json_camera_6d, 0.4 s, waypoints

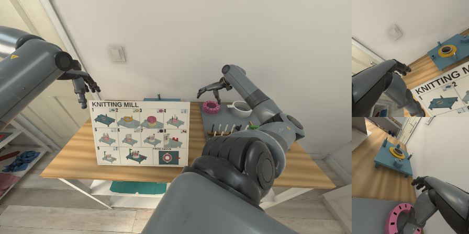R 216 -113 777, -3 73 68, -86 -37 36, 96, tips 17 -24 116, 30 118 116, 6 119 118, -19 118 114. L -347 -82 473, -1 74 67, 15 66 -74, 96, tips 17 13 122, 29 -106 123, 6 -107 125, -18 -107 121. Base. Head -58 42. Camera 1339, 0 -74 -67
{"right": {"position": [0.216, -0.113, 0.777], "rotation": [-0.515, 0.576, -0.635, -0.857, -0.368, 0.361], "gripper": 0.096, "thumb": [0.017, -0.024, 0.116], "index": [0.030, 0.118, 0.116], "middle": [0.006, 0.119, 0.118], "ring": [-0.019, 0.118, 0.114]}, "left": {"position": [-0.347, -0.082, 0.473], "rotation": [0.989, -0.093, 0.113, 0.146, 0.662, -0.735], "gripper": 0.096, "thumb": [0.017, 0.013, 0.122], "index": [0.029, -0.106, 0.123], "middle": [0.006, -0.107, 0.125], "ring": [-0.018, -0.107, 0.121]}, "base": [0.000, 0.000, 0.000], "head": [-1.013, 0.735]}

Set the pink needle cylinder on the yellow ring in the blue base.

{"right": {"position": [0.248, -0.102, 0.814], "rotation": [-0.510, 0.580, -0.636, -0.860, -0.362, 0.359], "gripper": 0.096, "thumb": [0.017, -0.025, 0.115], "index": [0.030, 0.118, 0.116], "middle": [0.006, 0.119, 0.117], "ring": [-0.019, 0.117, 0.115]}, "left": {"position": [-0.348, -0.082, 0.474], "rotation": [0.989, -0.093, 0.113, 0.147, 0.661, -0.736], "gripper": 0.096, "thumb": [0.017, 0.013, 0.122], "index": [0.029, -0.106, 0.123], "middle": [0.006, -0.107, 0.125], "ring": [-0.018, -0.107, 0.121]}, "base": [0.001, 0.000, 0.001], "head": [-1.012, 0.734]}
